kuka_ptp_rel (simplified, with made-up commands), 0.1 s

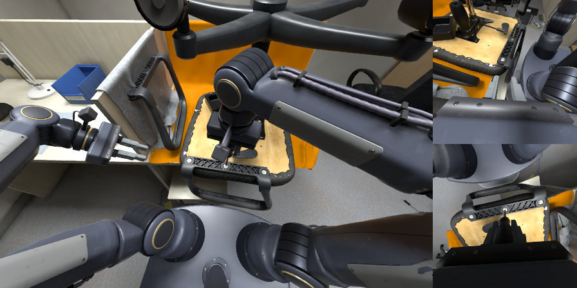R joints -67 10 -10 97 -13 86 -114, 267 9 231, 10 3 -99, 13 99 4, 27. L joints -10 -26 -38 115 15 87 78, 243 276 190, 20 -74 -65, -97 -26 0, 26. Torso joints 318. Base. Head 9 54. Camera 42 12 572, 57 9 -81, 15 -99 0

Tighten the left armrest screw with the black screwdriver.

R: PTP_REL {A1 -0.79, A2 0.34, A3 -1.33, A4 -0.28, A5 0.51, A6 0.05, A7 12.34}
R: GRIP(0.0)
